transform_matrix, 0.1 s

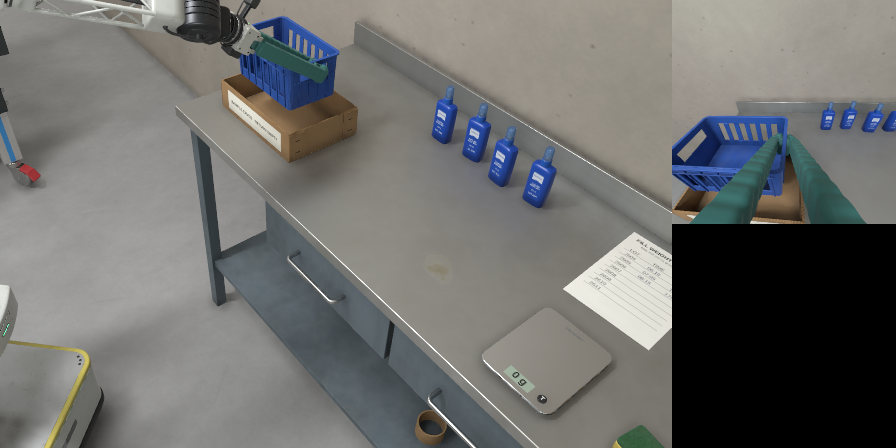R 931 625 1098, 51 62 -60, 70 -70 -13, 2. Camera 1117 -842 1947, -5 73 -68, 99 11 4
matrix: 0.502 0.701 0.506 0.931 0.356 -0.701 0.618 0.625 0.788 -0.130 -0.602 1.098; gripper: 0.002

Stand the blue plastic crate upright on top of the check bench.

matrix: 0.504 0.701 0.505 0.930 0.346 -0.699 0.626 0.625 0.791 -0.140 -0.595 1.106; gripper: 0.000
